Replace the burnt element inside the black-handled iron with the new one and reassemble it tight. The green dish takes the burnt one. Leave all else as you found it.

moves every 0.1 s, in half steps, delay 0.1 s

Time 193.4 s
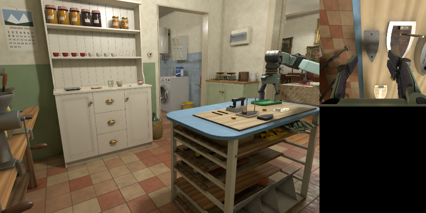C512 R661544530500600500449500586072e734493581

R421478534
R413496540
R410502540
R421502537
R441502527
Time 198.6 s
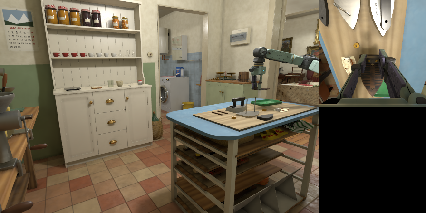C512 R680538594499600500458500591029e770498590

R570502581501504499500
R570504581501506499500
R570508581500506500500e549494493
R565524574500504500500e549492490
R556544563501504499500e539508495
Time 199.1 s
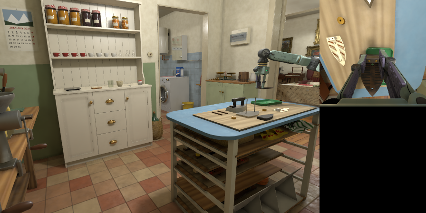C512 R699540616499600499462500592029e784499589

R536574543
R517592520
R504582504
R500554500
R500528500
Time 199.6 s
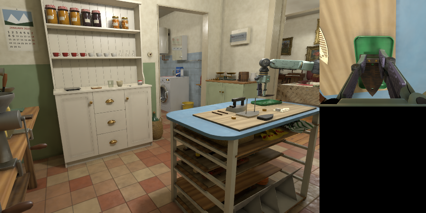C512 R706558624500600500463500593029e789506590

hold
hold
R499498499
hold
hold
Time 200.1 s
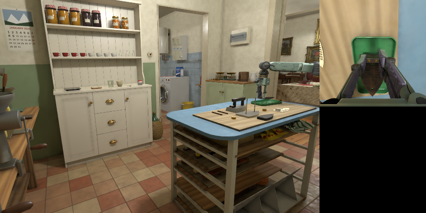C512 R706562624500600500463500593029e789508591

R500516500
R500532500
R500544500
R500546500
R500534500
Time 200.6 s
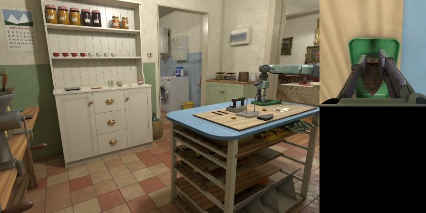C512 R706570624500600500463500593029e789512591

R500520500
hold
hold
hold
R500500500500500500517
hold
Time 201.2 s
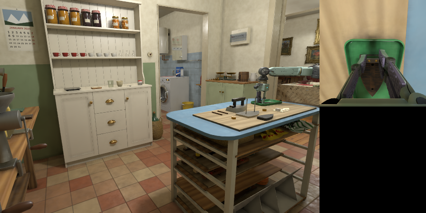C512 R706573624500600500463500593029e790513591

hold
hold
hold
hold
R500488500
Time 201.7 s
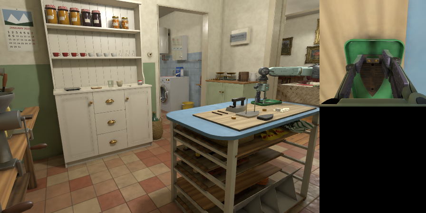C512 R706573624500600500463500593046e790513591

R500466500
R501438493
R503416479500498500500
R502414456500496500500
R502436426500494500500
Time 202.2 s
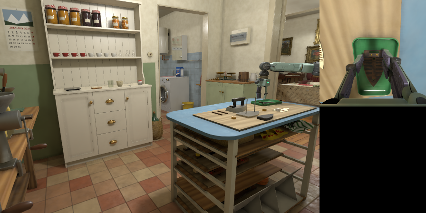C512 R706558621500600501462499593046e791505589

R502460405500492500500
R504484396497492500500
R503498392497492500500
R503502392499492499500
R504500391499490499500
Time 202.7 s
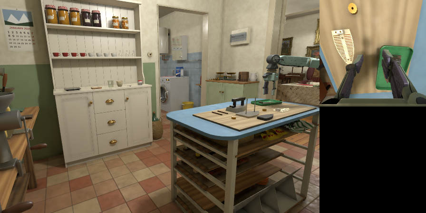C512 R707551594499600501455499589046e796500587

R504502394497490500500
R503502404497492500500
R500502425497494500500
R500500452
hold
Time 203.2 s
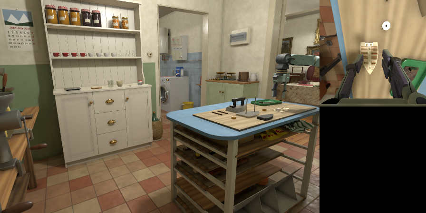C512 R707551570500600501449499586046e796497586

hold
R500502500
hold
R499510499
R496526499
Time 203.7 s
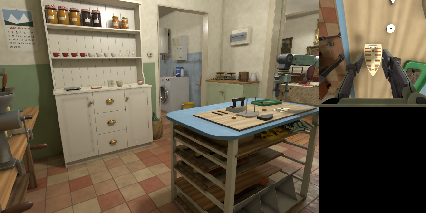C512 R708551568500600500449500586046e796498586

R493548496500498500500
R491570495
R493578496
R497568500
R500554500
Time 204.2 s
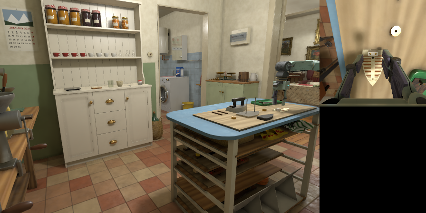C512 R706567568500600500448500586046e794505589

R500534500
R500518500
hold
R500502500
R500500500
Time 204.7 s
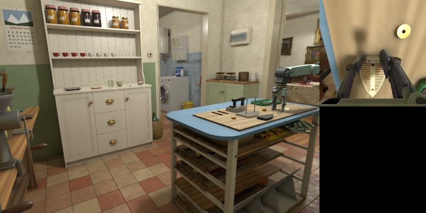C512 R706574567500600500448500586046e793508589

hold
R500500500500500500474
hold
hold
hold
hold
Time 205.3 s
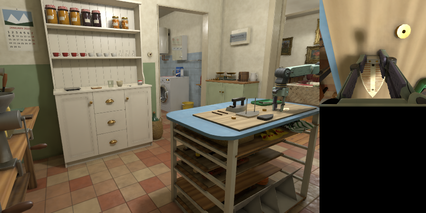C512 R706574567500600500448500586029e793508589

hold
hold
hold
R500486500
R500466500
